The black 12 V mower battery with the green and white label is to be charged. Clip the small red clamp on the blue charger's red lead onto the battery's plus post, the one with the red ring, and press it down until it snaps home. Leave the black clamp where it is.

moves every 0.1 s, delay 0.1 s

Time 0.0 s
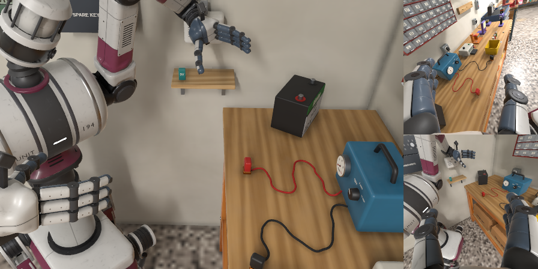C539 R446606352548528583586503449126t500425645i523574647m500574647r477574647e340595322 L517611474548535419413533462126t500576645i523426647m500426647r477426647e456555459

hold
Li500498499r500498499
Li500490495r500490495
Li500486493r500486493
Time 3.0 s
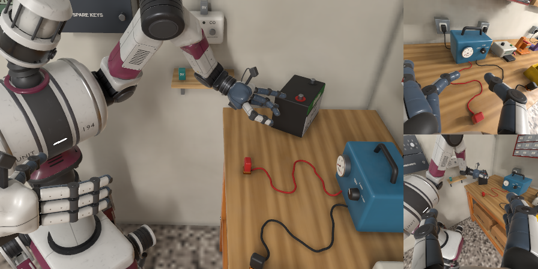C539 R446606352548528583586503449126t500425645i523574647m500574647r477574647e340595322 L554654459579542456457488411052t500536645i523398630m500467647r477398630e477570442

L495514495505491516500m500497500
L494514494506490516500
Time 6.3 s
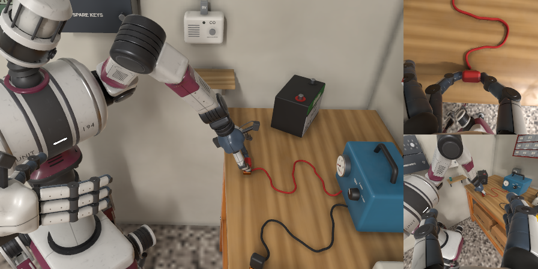C539 R446606352548528583586503449126t500425645i523574647m500574647r477574647e340595322 L538692452549587499497500400027t500524644i523403633m500479646r477403633e468580423

L500498500i500507505r500507505
L500492500i500507504r500507504
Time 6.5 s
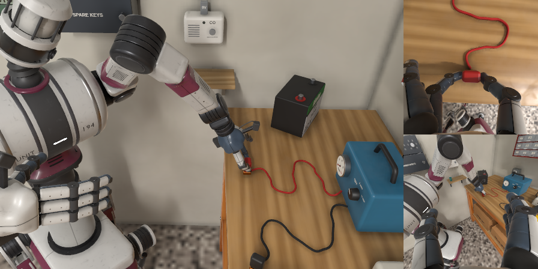C539 R446606352548528583586503449126t500425645i523574647m500574647r477574647e340595322 L538692452549587499497500400027t500524644i523406636m500479646r477406636e468579423

L500485501i500507504r500507504
L501475502i500507504r500507504
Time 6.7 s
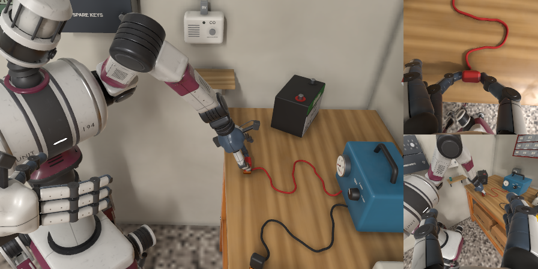C539 R446606352548528583586503449126t500425645i523574647m500574647r477574647e340595322 L538689452549587499497500400027t500524644i523411639m500479646r477411639e466576426

L502467504i500507504r500507504
L505462507i500507504r500507504e489461552
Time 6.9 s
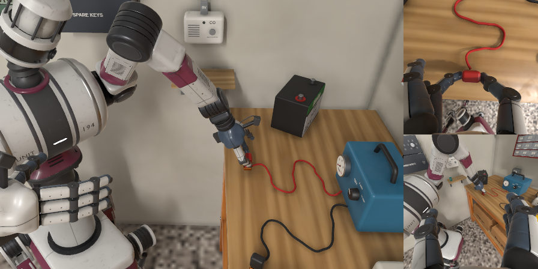C539 R446606352548528583586503449126t500425645i523574647m500574647r477574647e340595322 L538684453549587499497500400027t500524644i523415641m500479646r477415641e464568435

L508461510i500506503r500506503e483477528
L512460514500499500500e479495496
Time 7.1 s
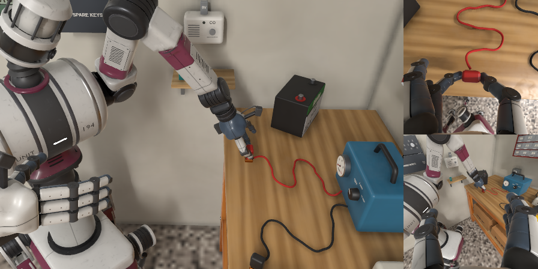C539 R446606353548528583586502449126t500425645i523574647m500574647r477574647e340595322 L539675454549587498496500400027t500524644i523419644m500479646r477419644e461562442

L514460518e482503485
L517461523e492503492
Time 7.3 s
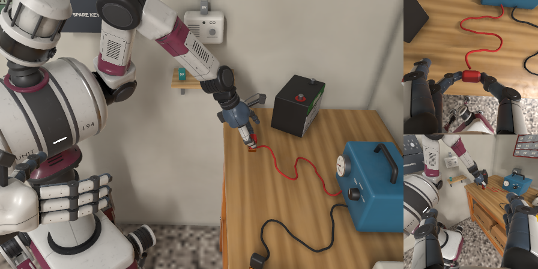C539 R446606352548528583586503449126t500425645i523574647m500574647r477574647e340595322 L542666458549587499497500400027t500524644i523421645m500479646r477421645e456563439

L520464528
L522469531500499500500
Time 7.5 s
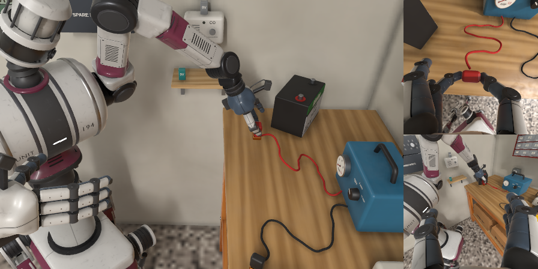C539 R446606352548528583586503449126t500425645i523574647m500574647r477574647e340595322 L546658463549587499497500400027t500524644i523422645m500479646r477422645e457563440

L524473532
L527477534e523500514
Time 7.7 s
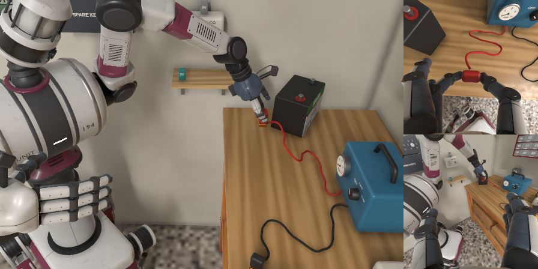C539 R446606352548528583586502449126t500425645i523574647m500574647r477574647e340595322 L551651470548588499498500400027t500524644i523422645m500479646r477422645e460562443

L528481537e529507507
L529486538e533512504
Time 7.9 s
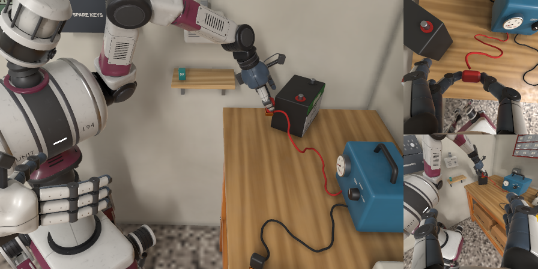C539 R446606352548528583586502449126t500425645i523574647m500574647r477574647e340595322 L557647477548588499498500400027t500524644i523422645m500479646r477422645e467563445

L530489538501499499500e534511513
L530494538e532507523
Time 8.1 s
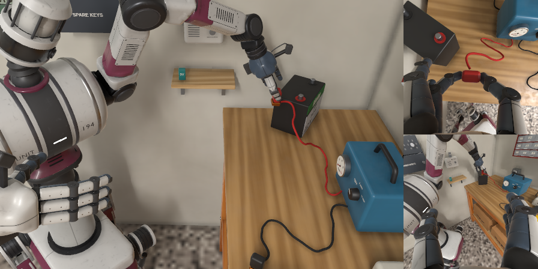C539 R446606352548528583586503449126t500425645i523574647m500574647r477574647e340595322 L563644486548588499498500400027t500524644i523422645m500479646r477422645e474566447

L528498539
L525502534
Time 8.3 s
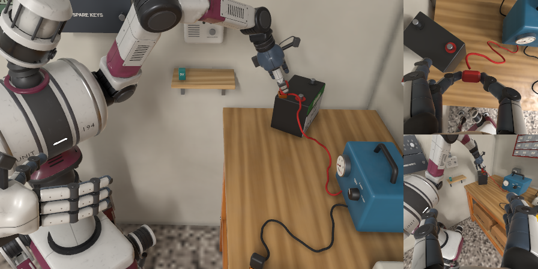C539 R446606352548528583586503449126t500425645i523574647m500574647r477574647e340595322 L570643494548588500499500400027t500524644i523422645m500479646r477422645e481567454

L522506528
L517507521
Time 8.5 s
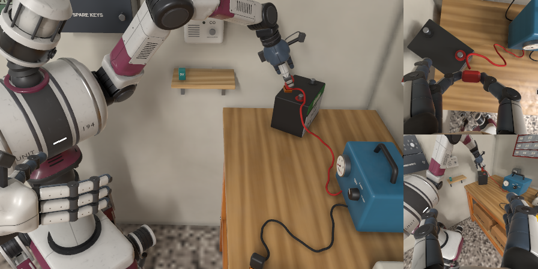C539 R446606353548528583586502449126t500425645i523574647m500574647r477574647e340595322 L575644501548588499499500400027t500524644i523422645m500479646r477422645e486569459

L511506515
L506504508
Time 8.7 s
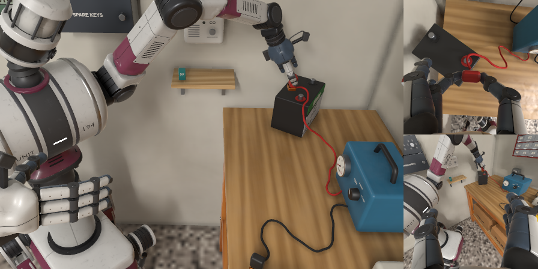C539 R446606352548528583586503449126t500425645i523574647m500574647r477574647e340595322 L578646506548588500499500400027t500524644i523422645m500479646r477422645e489570462

hold
hold
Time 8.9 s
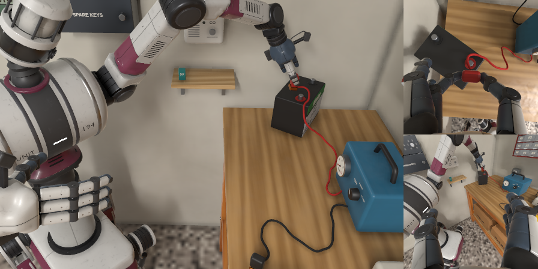C539 R446606353548528583586502449126t500425645i523574647m500574647r477574647e340595322 L579646507548588500499500400027t500524644i523422645m500479646r477422645e490570463

L500499500
hold
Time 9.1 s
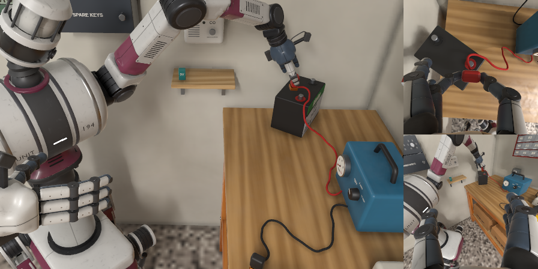C539 R446606352548528583586503449126t500425645i523574647m500574647r477574647e340595322 L579646507549587500499500400027t500524644i523422645m500479646r477422645e490570463

hold
hold
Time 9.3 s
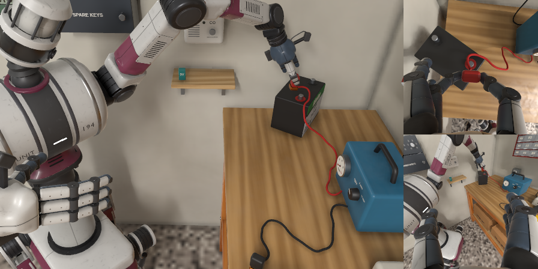C539 R446606352548528583586503449126t500425645i523574647m500574647r477574647e340595322 L579646507549587500499500400027t500524644i523422645m500479646r477422645e490570463

L506500500500499499500
L513502500499499498500
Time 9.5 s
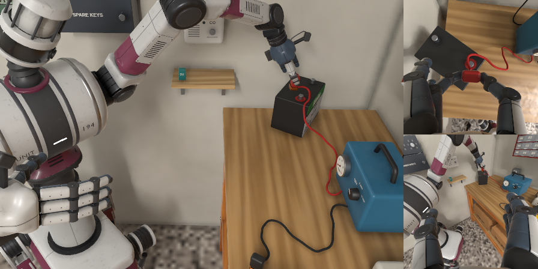C539 R446606352548528583586503449126t500425645i523574647m500574647r477574647e340595322 L580646507549587500499500400027t500524644i523422645m500479646r477422645e490571463

L517507500499500497500
L516511500499500497500
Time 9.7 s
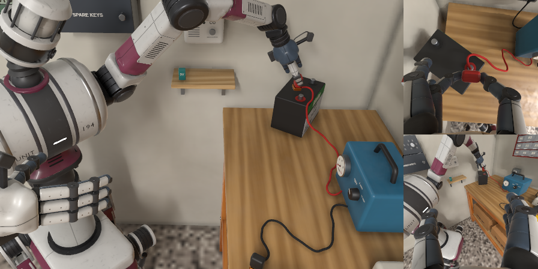C539 R446606352548528583586503449126t500425645i523574647m500574647r477574647e340595322 L584648507551586499499500400027t500524644i523422645m500479646r477422645e492572465

L510510500
L504508500500500498500
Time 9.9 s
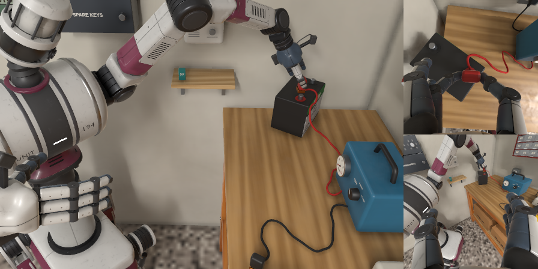C539 R446606352548528583586503449126t500425645i523574647m500574647r477574647e340595322 L587650507552586499499499400027t500524644i523422645m500479646r477422645e494573466

L501506500
L500505500
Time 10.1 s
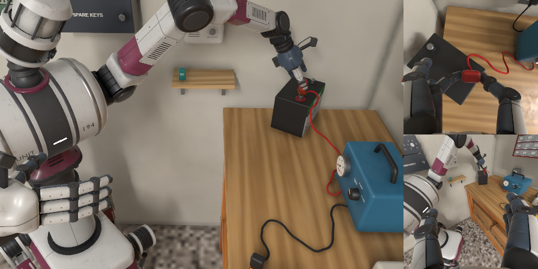C539 R446606352548528583586503449126t500425645i523574647m500574647r477574647e340595322 L587651507553585499499499400027t500524644i523422645m500479646r477422645e494573467

L500506500
L500506500
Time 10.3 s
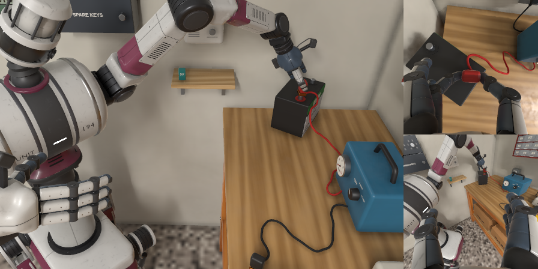C539 R446606352548528583586503449126t500425645i523574647m500574647r477574647e340595322 L587653507553585499499499400027t500524644i523422645m500479646r477422645e495574467

L500505500
L499506500
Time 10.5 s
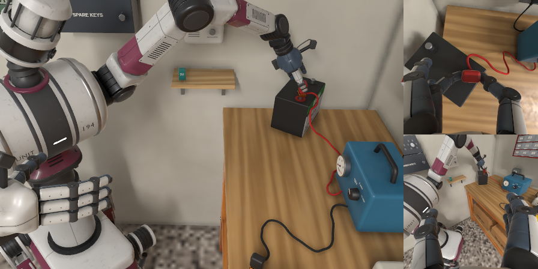C539 R445606352548528583586502449126t500425645i523574647m500574647r477574647e340595322 L587653507553585499499500400027t500523644i523422645m500479646r477422645e495574467

hold
L500506500
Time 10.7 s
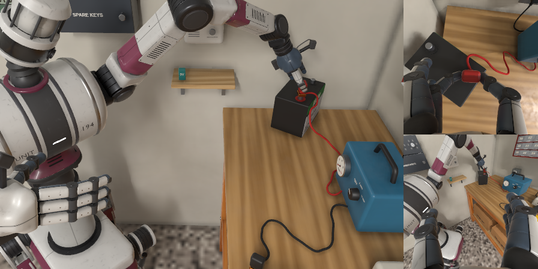C539 R445606352548528583586503449126t500425645i523574647m500574647r477574647e340595322 L587653507554584499499500400027t500523644i523422645m500479646r477422645e495574467

hold
hold
L500503500e503503497
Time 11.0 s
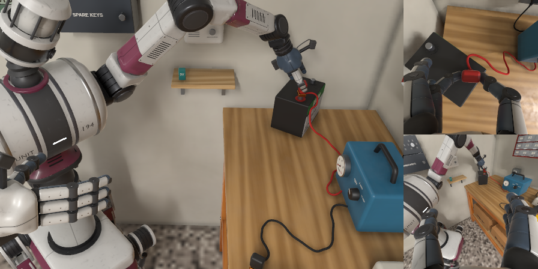C539 R445606352548528583586503449126t500425645i523574647m500574647r477574647e340595322 L587653507554584499499500400027t500523644i523422645m500479646r477422645e495574467

L500499500
L500498500
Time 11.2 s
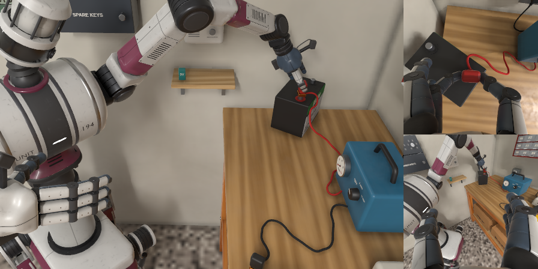C539 R446606352548528583586503449126t500425645i523574647m500574647r477574647e340595322 L587653507553585499499500400027t500523644i523422645m500479646r477422645e495574466

L500497500
hold
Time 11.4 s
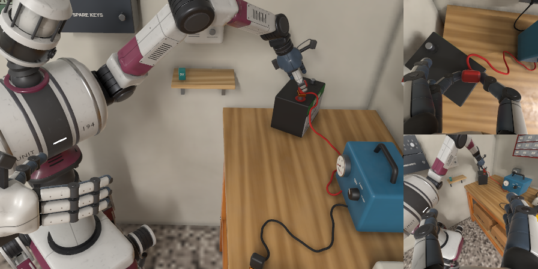C539 R446606352548528583586503449126t500425645i523574647m500574647r477574647e340595322 L587653507553585499499500400027t500523644i523422645m500479646r477422645e495574466

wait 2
L500499500500500500500t500486495m500521492
L500500500t500499500m500501500
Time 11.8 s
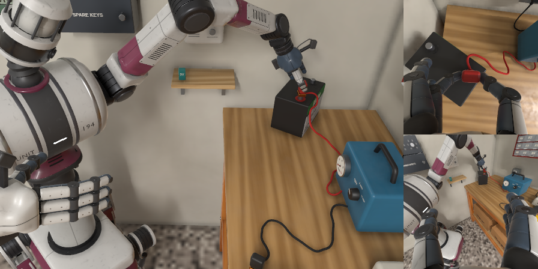C539 R446606353548528583586502449126t500425645i523574647m500574647r477574647e340595322 L587653507553585499499500400028t500524644i523422645m500478646r477422645e495574466

Lt500501500m500499500
Lt500502500m500498500
L500496500t500503500m500497500
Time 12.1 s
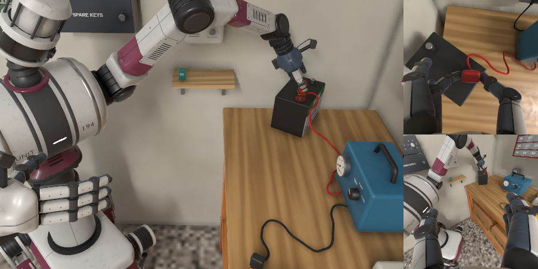C539 R446606352548528583586502449126t500425645i523574647m500574647r477574647e340595322 L587653507553585499499500400032t500525644i523422645m500476647r477422645e495574466

L499490500t500508500i500493497m500492500r500493497
L497482500t500517500i500486492m500484500r500486492
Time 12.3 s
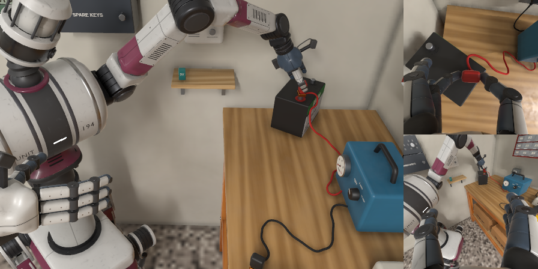C539 R446606352548528583586503449126t500425645i523574647m500574647r477574647e340595322 L587651507553585499499500400035t500527644i523421645m500474647r477421645e494574465

L496475500t500524500i500485491m500478500r500485491
L493469500t500519500i500487491m500482500r500487491
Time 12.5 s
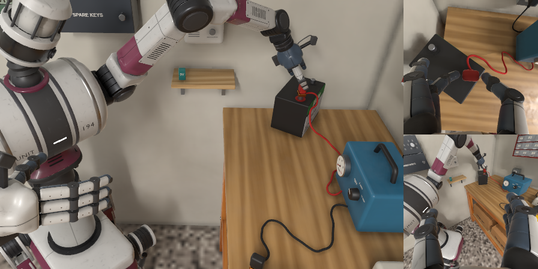C539 R446606352548528583586503449126t500425645i523574647m500574647r477574647e340595322 L586647507553585499499500400054t500536645i523412640m500465647r477412640e492572465

L489465501i500489492r500489492
L486464500i500492494r500492494
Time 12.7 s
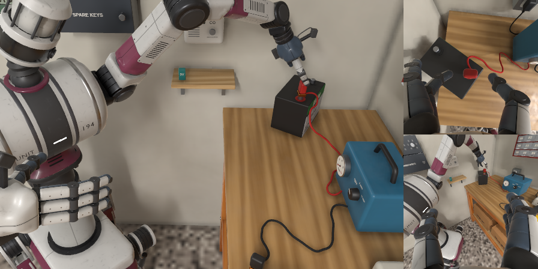C539 R446606352548528583586503449126t500425645i523574647m500574647r477574647e340595322 L585640507553585499499500400077t500548645i523404635m500453647r477404635e489569464

L485467500i500495496r500495496
L487474500e488493495
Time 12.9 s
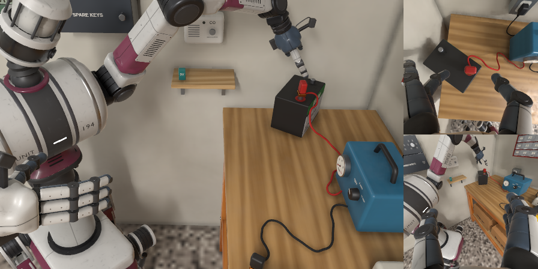C539 R446606352548528583586503449126t500425645i523574647m500574647r477574647e340595322 L581632507553585499499500400082t500551645i523399631m500451647r477399631e485567463

L490483500i500499499r500499499e492496496
L495492500e496498498
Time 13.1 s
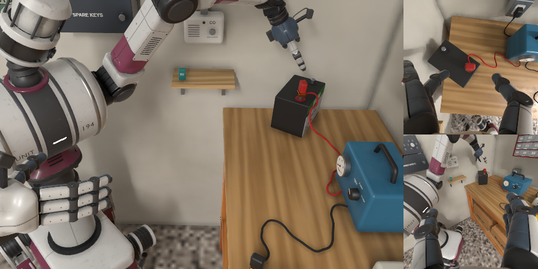C539 R446606352548528583586503449126t500425645i523574647m500574647r477574647e340595322 L579627507553585499499500400083t500551645i523398630m500451647r477398630e483566462

hold
L500499501
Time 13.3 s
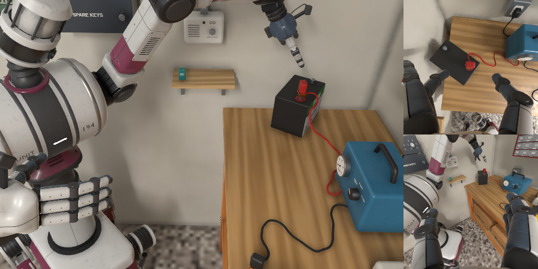C539 R446606352548528583586503449126t500425645i523574647m500574647r477574647e340595322 L578625507553585499499500400083t500551645i523399630m500451647r477399630e483566462

Li500498498r500498498
hold
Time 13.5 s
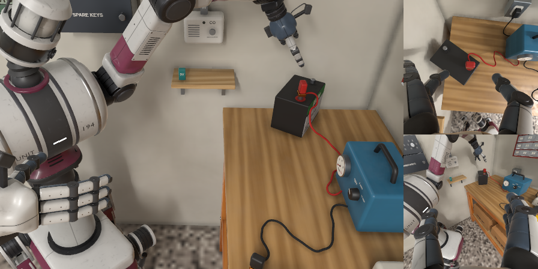C539 R446606352548528583586503449126t500425645i523574647m500574647r477574647e340595322 L578625507553585499499500400083t500551645i523399631m500451647r477399631e483566462

hold
hold
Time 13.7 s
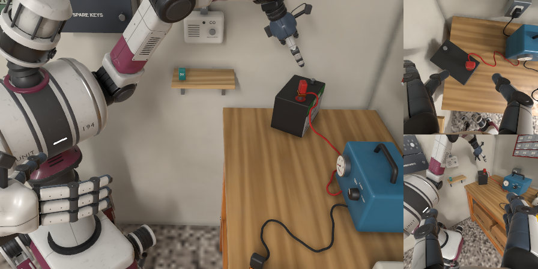C539 R446606352548528583586503449126t500425645i523574647m500574647r477574647e340595322 L578625507553585499499500400083t500551645i523399631m500451647r477399631e483566462

hold
hold
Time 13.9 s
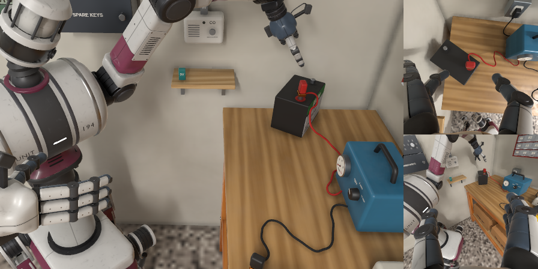C539 R446606352548528583586503449126t500425645i523574647m500574647r477574647e340595322 L578625507553585499499500400083t500551645i523399631m500451647r477399631e483566462

hold
hold
